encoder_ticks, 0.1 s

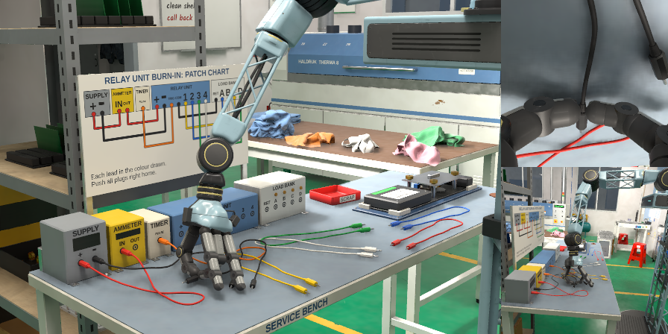R joints 3 89 34 92 -60 19 -126, 569 330 15, -16 29 -94, -98 -12 13, 4, tips 0 -16 158, 30 107 171, 0 11 160, -30 103 173. Torso joints 847. Base. Camera -629 1091 571, 78 -59 -21, -61 -79 -1
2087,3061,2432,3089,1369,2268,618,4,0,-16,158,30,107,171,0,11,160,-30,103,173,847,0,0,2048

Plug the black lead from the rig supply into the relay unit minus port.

2131,3068,2458,3092,1384,2312,573,0,0,-10,154,30,108,171,0,3,155,-30,107,171,847,0,0,2048
